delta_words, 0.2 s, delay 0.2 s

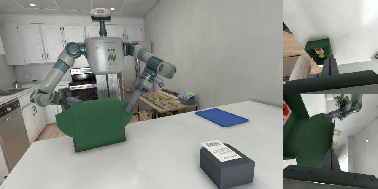R -302 170 651, 76 -2 -65, -1 -100 2, 2. L -85 225 688, -58 80 -19, 32 1 -95, 2. Base. Camera 1325, -1 22 98, 100 6 0

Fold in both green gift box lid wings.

R right 1 up 9 away 3 tipaway 13 cw 1 tipleft 5 close 2 L down 1 away 1 tipleft 1 close 2 B500500500
